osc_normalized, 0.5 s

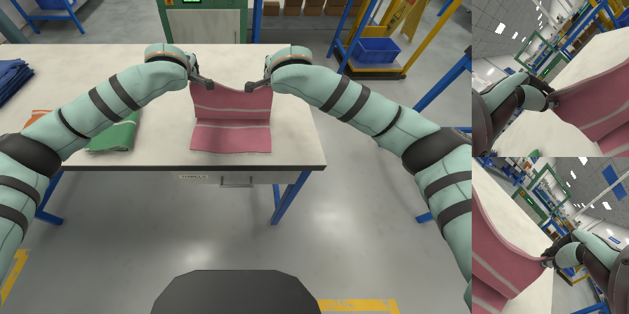R 662 -93 957, 36 0 -93, 93 0 36, 0, tips 12 32 106, 19 42 106, 4 43 106. L 670 121 958, 36 1 -93, -93 0 -36, 0, tips 14 -37 104, 20 -48 106, 4 -42 104. Base. Head 0 46. Camera 167 0 1306, 55 0 -83, 0 -100 0

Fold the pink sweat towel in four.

[0.384, 0.000, 0.169, 0.003, 0.190, 0.000, 1.00, 0.000, 0.000, 0.000, 0.000, 0.000, 0.000, 0.000, 0.000, 0.000, 0.383, -0.002, 0.171, -0.005, 0.189, -0.001, 1.00, 0.000, 0.000, 0.000, 0.000, 0.000, 0.000, 0.000, 0.000, 0.000, 0.000, 0.000, 0.000, 0.000, 0.000]
